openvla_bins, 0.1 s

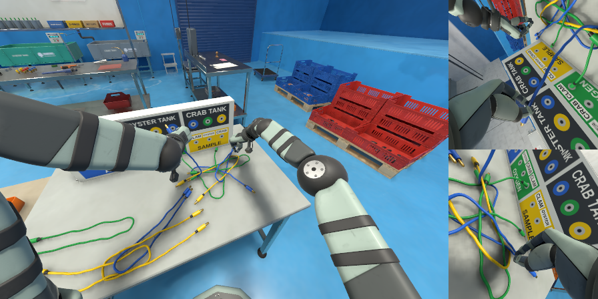R 60 5 727, 7 67 74, -84 -37 41, 0, tips 12 35 104, 15 44 106, 6 37 57, -9 35 51. L -178 -44 537, -65 -13 75, -70 50 -52, 0, tips 13 -32 105, 13 -47 106, 6 -38 53, -9 -35 47. Base. Head 7 41. Camera 1368, 0 -75 -66

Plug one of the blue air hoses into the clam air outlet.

127 128 128 128 128 127 0 128 128 128 128 128 128 128 128 128 128 128 128 128 128 128 128 128 128 0 128 128 128 128 128 128 128 128 128 128 128 128 128 128 128 128 128
